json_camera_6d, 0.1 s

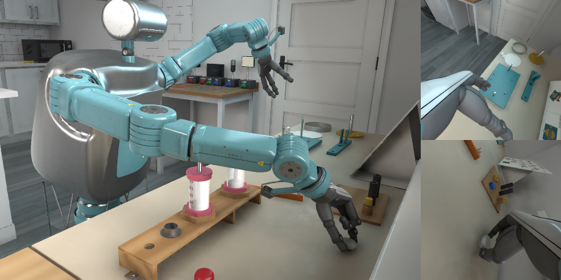R 280 205 697, 31 94 -11, 75 -17 64, 16, tips 15 25 124, 16 68 125, 6 44 74. L 254 -189 1208, 64 76 -4, 26 -26 -93, 96, tips 15 12 123, 21 -106 124, 4 -106 125. Base. Camera 400, 2 -96 -27
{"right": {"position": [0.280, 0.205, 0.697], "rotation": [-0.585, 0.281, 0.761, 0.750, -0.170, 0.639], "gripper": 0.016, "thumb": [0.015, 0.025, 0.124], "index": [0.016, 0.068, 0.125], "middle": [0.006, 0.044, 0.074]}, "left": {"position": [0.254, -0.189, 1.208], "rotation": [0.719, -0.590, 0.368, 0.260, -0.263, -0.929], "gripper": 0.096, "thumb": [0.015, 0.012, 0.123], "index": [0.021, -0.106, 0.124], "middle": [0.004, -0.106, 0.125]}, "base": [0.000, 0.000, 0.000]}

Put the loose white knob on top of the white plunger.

{"right": {"position": [0.280, 0.191, 0.693], "rotation": [-0.584, 0.281, 0.761, 0.750, -0.170, 0.639], "gripper": 0.000, "thumb": [0.016, 0.044, 0.118], "index": [0.017, 0.050, 0.119], "middle": [0.006, 0.044, 0.071]}, "left": {"position": [0.254, -0.189, 1.208], "rotation": [0.719, -0.590, 0.368, 0.260, -0.263, -0.929], "gripper": 0.096, "thumb": [0.015, 0.012, 0.123], "index": [0.021, -0.106, 0.124], "middle": [0.004, -0.106, 0.125]}, "base": [0.000, 0.000, 0.000]}
